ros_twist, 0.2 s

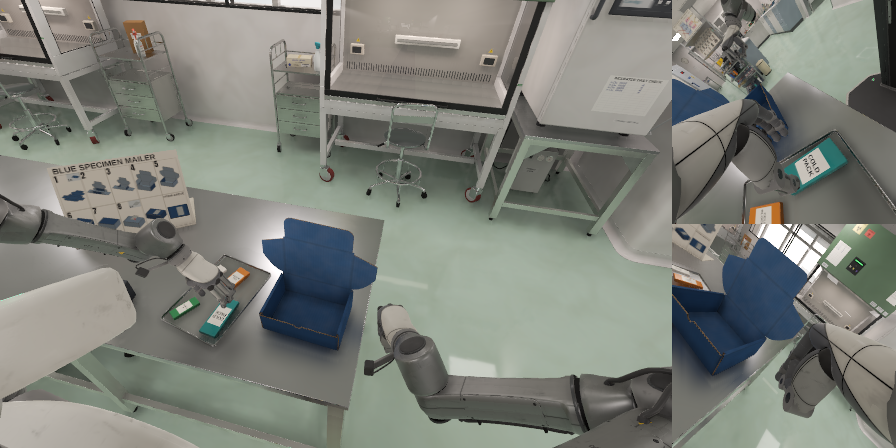R 525 -205 164, 24 9 -97, 90 35 26, 0, tips 23 48 87, 19 51 134, 7 47 81, -11 44 72. L 526 283 107, 6 -4 -100, 8 100 -4, 65, tips 12 -10 134, 25 -92 135, 7 -91 135, -11 -92 131. Base. Camera 83 -193 894, 72 19 -66, 28 -96 3

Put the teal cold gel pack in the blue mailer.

right_twist: {linear: {x: 0.000, y: 0.000, z: 0.000}, angular: {x: 0.00, y: 0.00, z: 0.00}}
right_gripper: {position: 0.000}
right_thumb: {thumb_x: 0.000, thumb_y: 0.000, thumb_z: 0.000}
right_index: {index_x: 0.000, index_y: 0.000, index_z: 0.000}
right_middle: {middle_x: 0.000, middle_y: 0.000, middle_z: 0.000}
right_ring: {ring_x: 0.000, ring_y: 0.000, ring_z: 0.000}
left_twist: {linear: {x: 0.003, y: 0.008, z: -0.141}, angular: {x: 0.00, y: 0.00, z: 0.00}}
left_gripper: {position: 0.067}
left_thumb: {thumb_x: 0.000, thumb_y: 0.000, thumb_z: 0.000}
left_index: {index_x: 0.000, index_y: 0.000, index_z: 0.000}
left_middle: {middle_x: 0.000, middle_y: 0.000, middle_z: 0.000}
left_ring: {ring_x: 0.000, ring_y: 0.000, ring_z: 0.000}
cmd_vel: {linear: {x: 0.000, y: 0.000}, angular: {z: 0.00}}
